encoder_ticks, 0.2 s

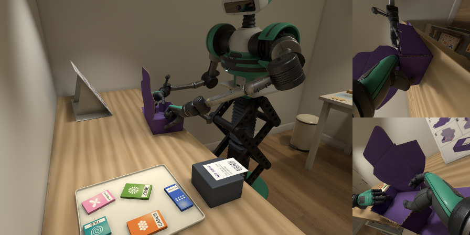R joints -8 24 3 102 103 -43 -7, 461 -163 76, 15 95 -26, 98 -12 13, 45, tips 18 18 124, 23 78 125, 7 78 125, -9 41 62, -21 39 57. L joints 83 48 -114 103 10 -1 9, 503 47 38, 69 -21 -70, 19 98 -11, 3, tips 14 -38 122, 24 -56 123, 8 -57 124, -10 -44 56, -22 -42 51. Torso joints 294. Base. Camera 857 893 475, -40 -83 -39, -90 43 1
1958,2317,2083,3205,3217,1563,1967,45,18,18,124,23,78,125,7,78,125,-9,41,62,-21,39,57,2988,2600,755,3223,2166,2040,2149,3,14,-38,122,24,-56,123,8,-57,124,-10,-44,56,-22,-42,51,294,0,0,2048

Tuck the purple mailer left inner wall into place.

1958,2310,2083,3200,3222,1560,1955,48,15,16,124,23,78,125,6,78,125,-10,41,64,-21,39,58,3009,2589,731,3225,2168,2023,2150,0,21,-73,102,21,-42,117,5,-40,114,-10,-43,56,-21,-41,52,293,0,0,2048
